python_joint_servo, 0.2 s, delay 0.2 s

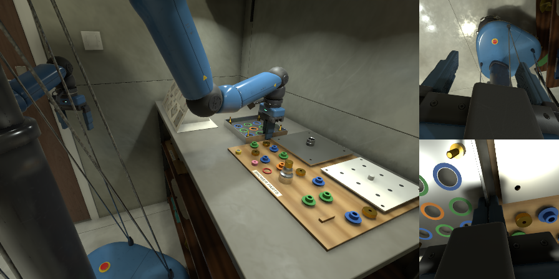R joints 32 19 82 0 -101 17, 477 -465 22, 0 1 -100, -75 -66 0, 6. L joints 15 -30 135 0 -105 -1, 243 260 46, 0 0 -100, 25 -97 0, 94. Torso joints 743. Base. Camera -293 -485 377, 84 29 -46, 33 -94 1
right.servo_j([0.562, 0.323, 1.432, 0.003, -1.760, 0.292])
right.gripper.move(0.006)
left.servo_j([0.265, -0.518, 2.349, -0.002, -1.833, -0.016])
left.gripper.move(0.094)
torso.move(0.743)
base.move(0.000, 0.000, 0.000)

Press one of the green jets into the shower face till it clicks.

right.servo_j([0.563, 0.326, 1.439, 0.002, -1.765, 0.286])
right.gripper.move(0.016)
left.servo_j([0.264, -0.517, 2.348, -0.003, -1.833, -0.015])
